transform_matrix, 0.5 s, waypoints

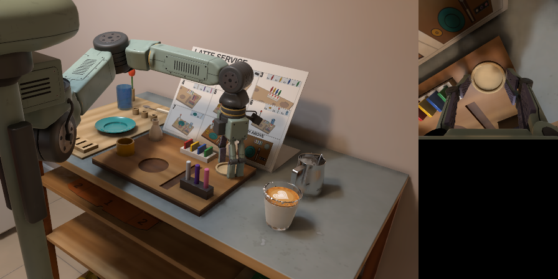R 625 -214 35, 0 0 -100, -50 -86 0, 69. Base. Camera -167 -689 546, 74 51 -43, 59 -81 6
matrix: 0.865 -0.502 0.000 0.625 -0.502 -0.865 0.002 -0.214 -0.001 -0.002 -1.000 0.035; gripper: 0.069
base: 0.000 0.000 0.000

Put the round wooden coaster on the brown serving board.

matrix: 0.865 -0.502 -0.008 0.625 -0.502 -0.865 0.001 -0.214 -0.008 0.003 -1.000 0.034; gripper: 0.080
